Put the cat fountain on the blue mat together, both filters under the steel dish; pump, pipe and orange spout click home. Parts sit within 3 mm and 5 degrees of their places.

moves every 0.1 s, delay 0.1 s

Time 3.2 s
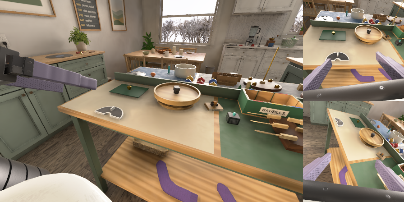C529 R562534284455549575575476561128e609566198 L450529327546551573589477461128e377557277 E545529

hold
R500498500 L500498500
R500493500e500493500 L500493500e500493500
R500486500e500486500 L500486500e500486499
R500480500e500480500 L500480500e500480501
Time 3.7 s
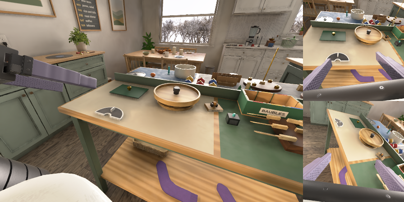C529 R562534284455549575575476561128e609566198 L450529327546551573589477461128e377558277 E545529

R500475500e501476502 L500475500e499475503
R500477500e501477502 L500477500e499476502
R500482500e500482500 L500482500e500482500
R500481500e500482500 L500481500e500482500
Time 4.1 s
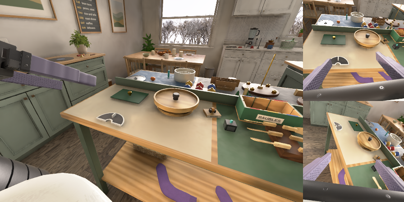C529 R562532284455549575575476561128e609565199 L450527327546551573589477461128e377556278 E545529

R500481500e500482500 L500481500e500482499
R500482500e500482499 L500482500e500482500
R500482500e500482499 L500482500e500482500
R500482500e500482499 L500482500e500482500
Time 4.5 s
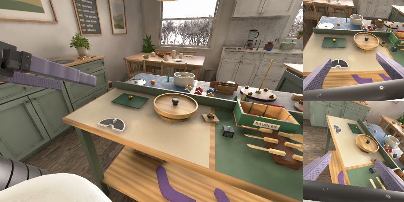C529 R562532284455549575575476561128e609565199 L450527327546551573589477461128e377556278 E545529

R500482500e500482500 L500482500e500482499
R500482500e500482500 L500482500e500482500
R500482500e500483500 L500482500e500483500
R500485500e499485499 L500485500e501486498
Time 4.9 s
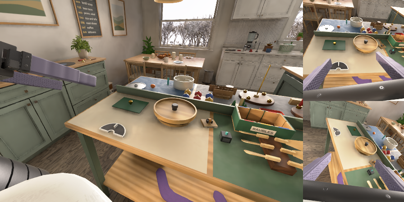C529 R562532284455549575575476561128e609565199 L450527327546551573589477461128e377556278 E545529

R500491500e499490497 L500491500e501492496
hold
hold
hold
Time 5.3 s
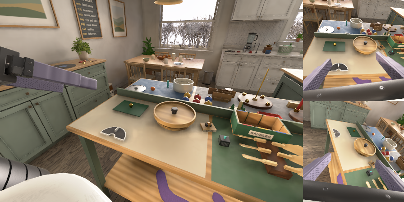C529 R562534284455549575575476561128e609565198 L450529327546551573589477461128e377557277 E545529

hold
hold
E495501
E474506
E443513
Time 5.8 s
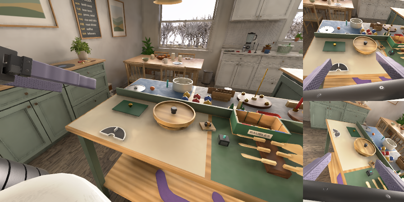C529 R562534285454549574575476562128e609565200 L448529326545551573589477462128e376557275 E544529

E411520
E390524
E386525
E401522
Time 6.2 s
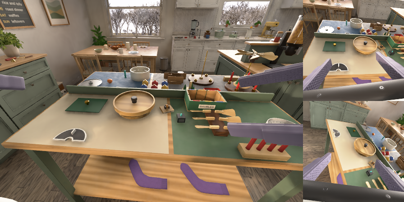C534 R535532306430549552546476585128e611563244 L415527301514551585597477498128e367555227 E522534

E432515
hold
hold
hold
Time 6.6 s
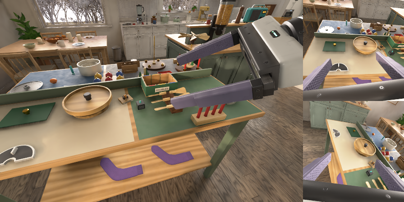C538 R512531314418549529520476595128e602562277 L397526275489551585594477526128e373554190 E506538

hold
hold
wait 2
B503500496
B511500485
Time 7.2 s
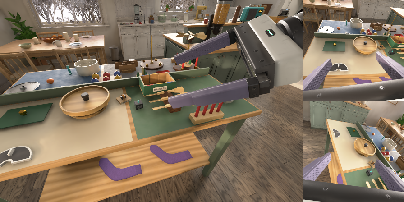C538 R511531314418549529519476595128e602562278 L397526274488551585593477527128e374554189 E505538

B523499471
R501501502 L501500503 B534499457
B542498446
L501500502 B548497437
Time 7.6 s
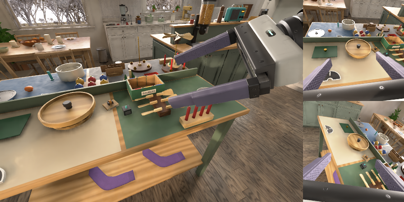C538 R511531314418549529519476595128e600562277 L397525274488551585593477527128e374554184 E505538

R501500500 B553497432
B555497430
B554496431
B550496434
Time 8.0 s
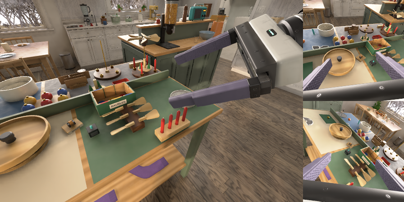C538 R511531314418549529519476595128e600562277 L397526274488551585593477527128e374553183 E505538

B544497441
B537498451
B528499463
B517500477
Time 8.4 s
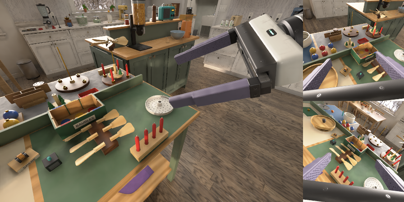C538 R511531314417549528519476595128e601562277 L397526274488551585593477527128e373553186 E505538

B507500491
R498499498 L499500496
hold
hold
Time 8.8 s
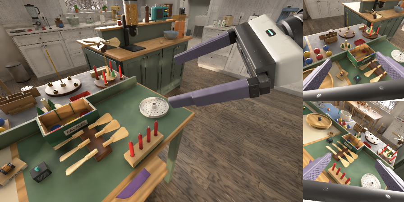C538 R511531314417549528519476595128e602562278 L397526274488551585593477527128e373553190 E505538

L500500501
hold
hold
L503496505499503499460
L507492512498507498460
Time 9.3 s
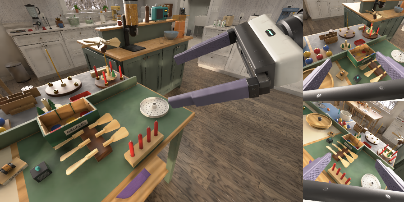C538 R511531314418549529519476595128e602562278 L397525274489551585594476526128e373554189 E505538

L511488521497512496460
L515485528495516494500
L518486531494517494460
L520487533494516494462
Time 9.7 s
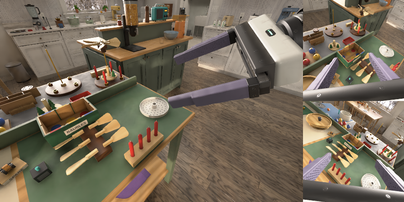C538 R511531314418549529519476595128e602562278 L403520284510557581595471509088e367545198 E505538

L522490535492515494500
L524493537491514494500
L527496539490514494500
L530499539490514494500
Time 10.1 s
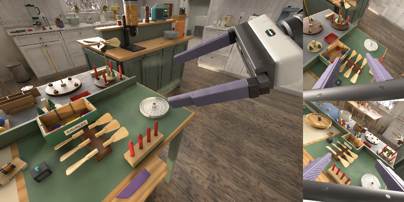C538 R511531314418549529519476595128e602562278 L413516300534565568592462491062e361535221 E505538

L533503539489512495500
L535506539488511496500
L537510538489511497500e521495562
L538513536489510498500
